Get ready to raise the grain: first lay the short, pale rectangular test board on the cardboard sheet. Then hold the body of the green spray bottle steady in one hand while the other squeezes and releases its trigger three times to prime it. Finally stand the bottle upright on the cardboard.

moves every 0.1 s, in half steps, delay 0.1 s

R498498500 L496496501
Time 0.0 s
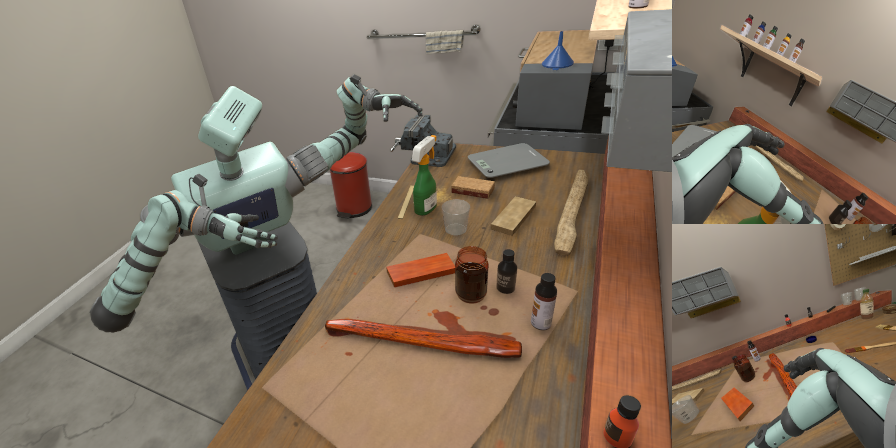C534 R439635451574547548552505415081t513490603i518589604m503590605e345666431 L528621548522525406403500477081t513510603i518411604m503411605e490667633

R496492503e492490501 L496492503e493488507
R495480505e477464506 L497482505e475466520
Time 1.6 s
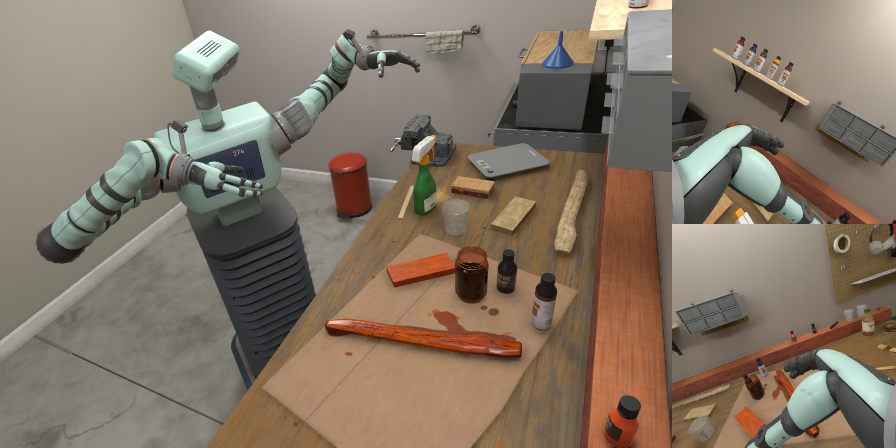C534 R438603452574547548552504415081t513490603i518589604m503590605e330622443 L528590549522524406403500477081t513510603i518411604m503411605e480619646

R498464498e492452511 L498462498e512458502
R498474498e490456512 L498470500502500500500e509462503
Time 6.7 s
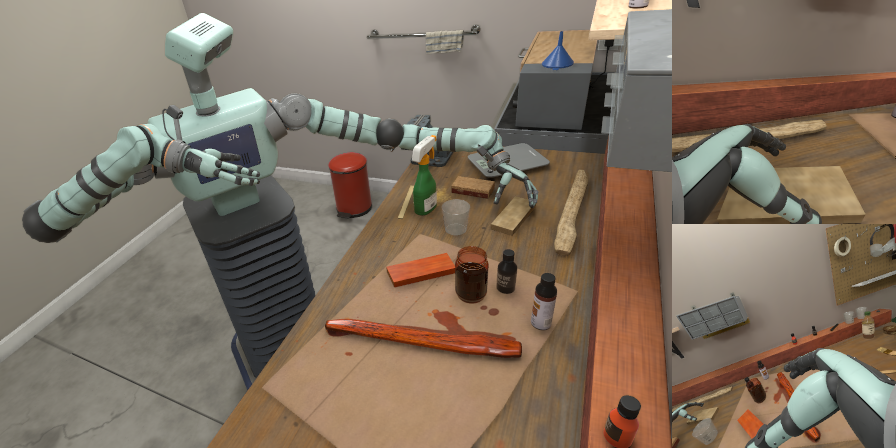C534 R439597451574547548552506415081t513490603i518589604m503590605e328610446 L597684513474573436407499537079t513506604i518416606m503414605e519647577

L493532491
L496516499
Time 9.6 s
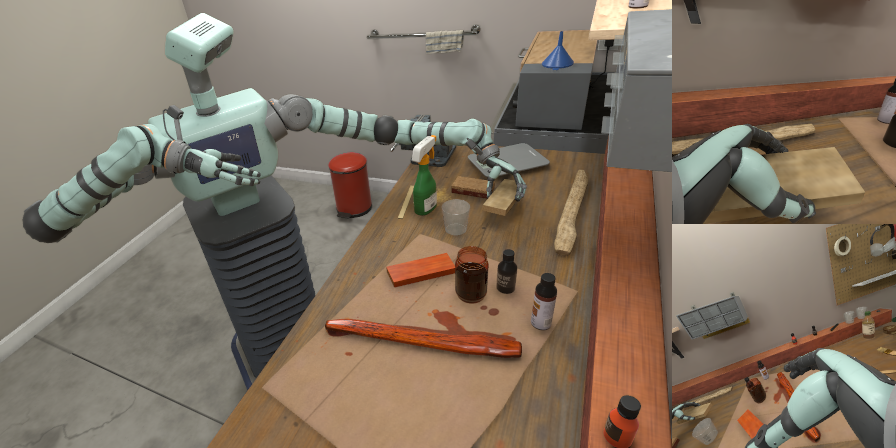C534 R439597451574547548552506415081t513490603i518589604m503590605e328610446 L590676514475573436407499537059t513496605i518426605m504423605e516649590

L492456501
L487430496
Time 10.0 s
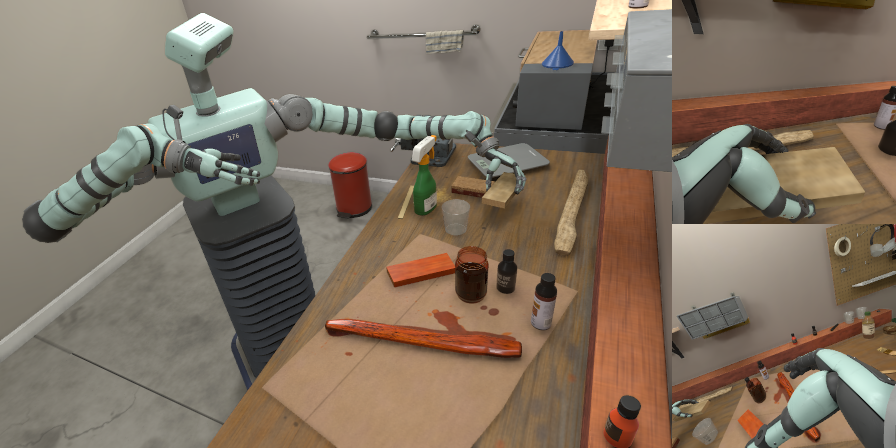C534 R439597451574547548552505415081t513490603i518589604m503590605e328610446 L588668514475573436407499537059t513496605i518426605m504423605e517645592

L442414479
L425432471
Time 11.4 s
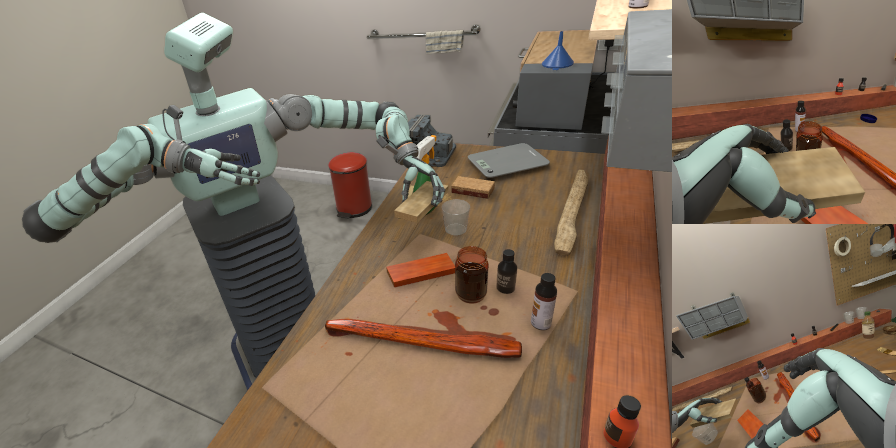C534 R439597451574547548552506415081t513490603i518589604m503590605e328609446 L526652482474573437407500538059t513496605i518426605m504423605e519640591

L416518440
L417518438
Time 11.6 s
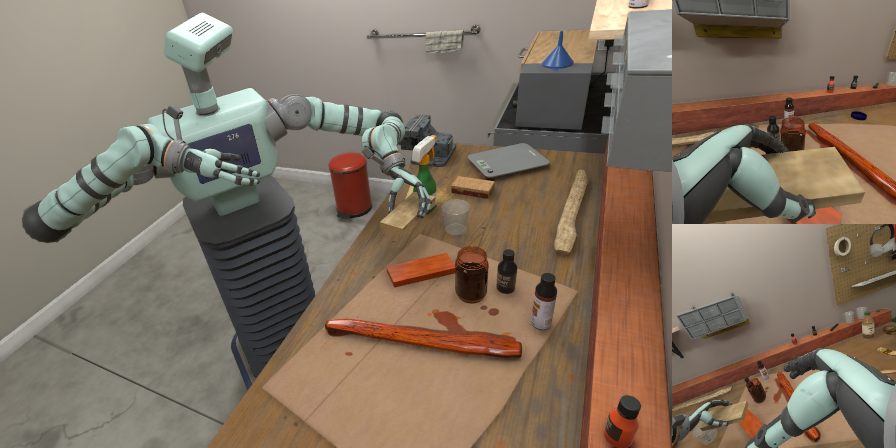C534 R439597451574547548552506415081t513490603i518589604m503590605e328609446 L517654475474573437407500538059t513496605i518426605m504423605e519644582

L421520437
L425520435
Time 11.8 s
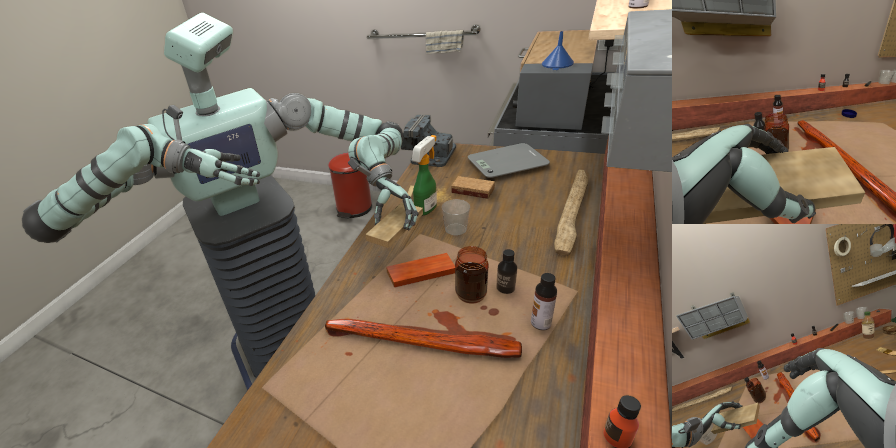C534 R439597451574547548552506415081t513490603i518589604m503590605e328609446 L508657468474573437407500538059t513496605i518426605m504423605e517649573

L426520430
L428520428500502500500
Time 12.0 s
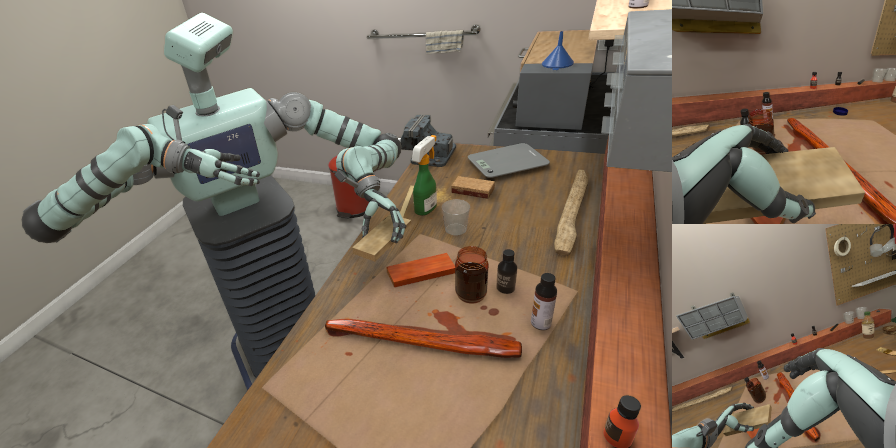C534 R439597451574547548552506415081t513490603i518589604m503590605e328609446 L500659460474573437408500538059t513496605i518426605m504423605e514654563

L432520426
L437520423
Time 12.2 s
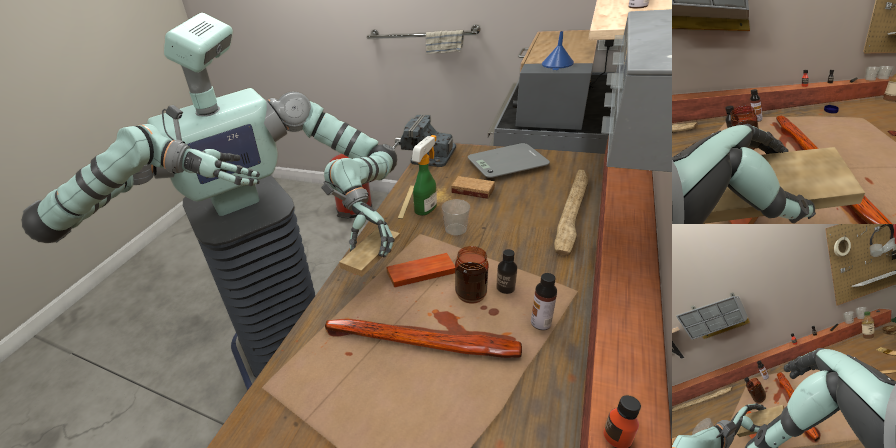C534 R439597451574547548552506415081t513490603i518589604m503590605e328609446 L492662452474573437408500538059t513496605i518426605m504423605e509657553

L439520420e451504421
L445518418498502502500e452494425
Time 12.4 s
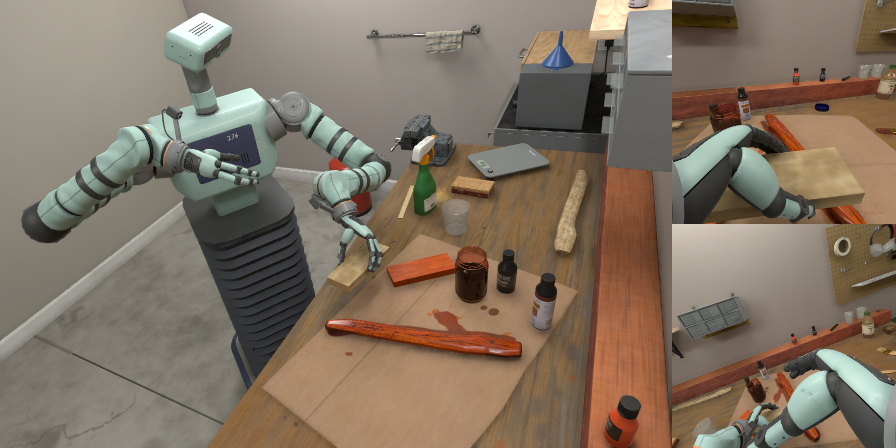C534 R439597451574547548552506415081t513490603i518589604m503590605e328609446 L485665443473573437408500539059t513496605i518426605m504423605e503659544

L450518415e450488427
L454518412e446482425
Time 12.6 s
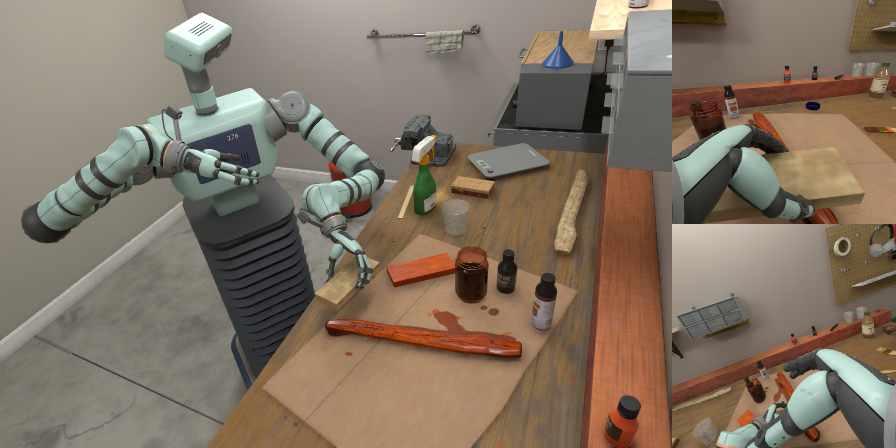C534 R438597451574547548552506415081t513490603i518589604m503590605e328609446 L478667433473573437408499539059t513496605i518426605m504423605e498659535

L460518411e442474426
L466518410e438466429
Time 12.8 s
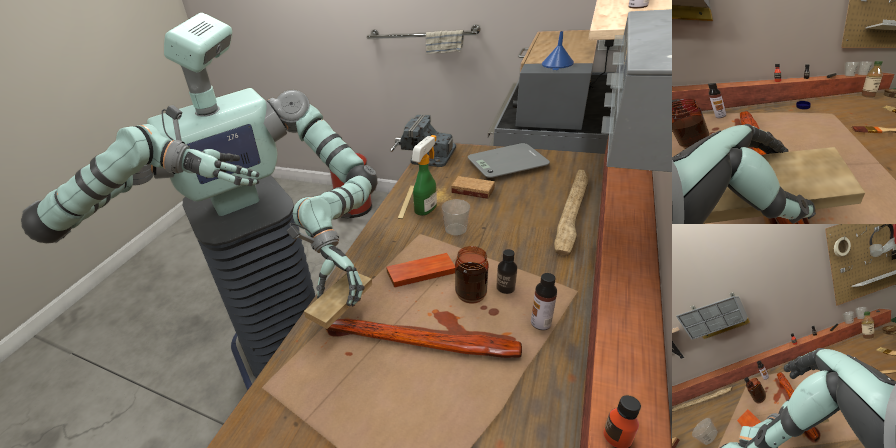C534 R438597451574547548552506415081t513490603i518589604m503590605e328609446 L473670423472573437408499540059t513496605i518426605m504423605e492657526

L470520410e432458430
L472532411
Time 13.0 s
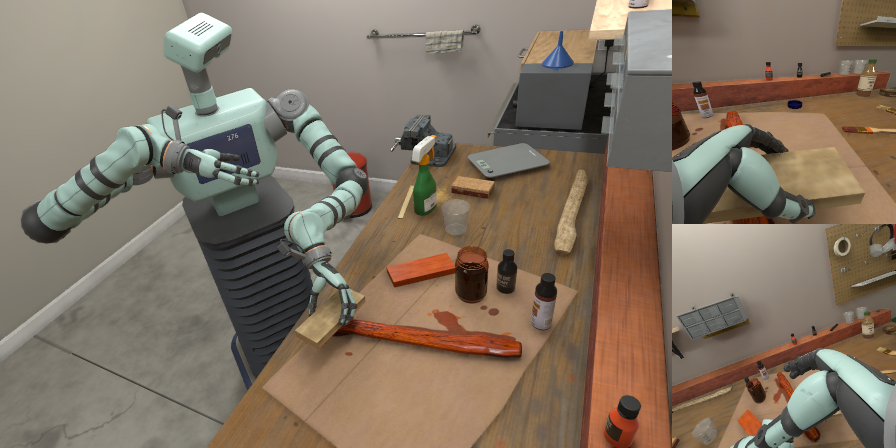C534 R438597451574547548552506415081t513490603i518589604m503590605e328609446 L468672412472573437408499540059t513496605i518426605m504423605e485653519

L476542423498502500500
L487548455
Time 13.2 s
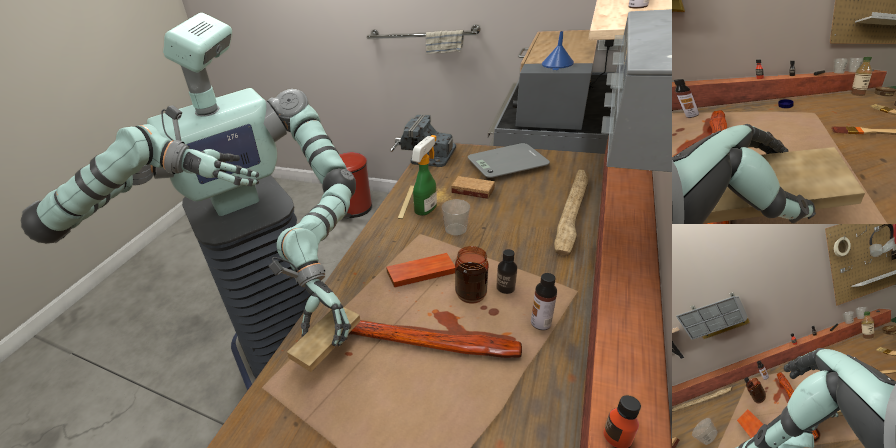C534 R438597451574547548552506415081t513490603i518589604m503590605e328609446 L465676402472573437408499540059t513496605i518427605m504423605e476648511

L498552488
L505544503
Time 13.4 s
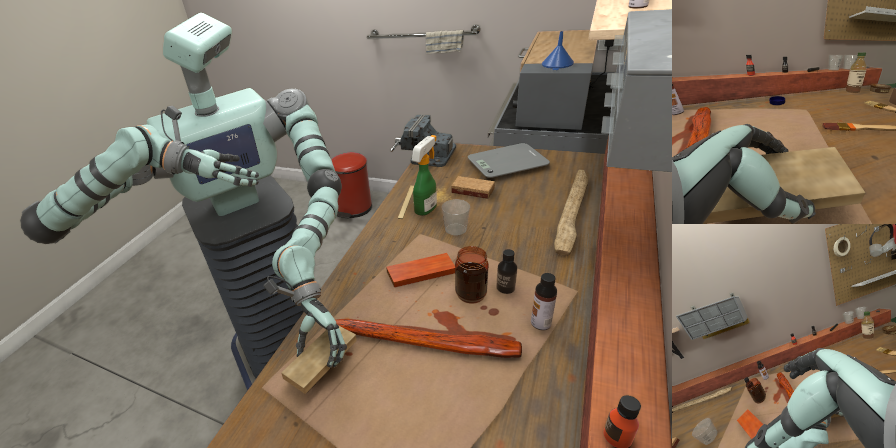C534 R438597450574547548552506415081t513490603i518589604m503590605e328609446 L462682396471573437409499541059t512496605i518427605m504423605e468645506

L507528507500498500500
L505512505
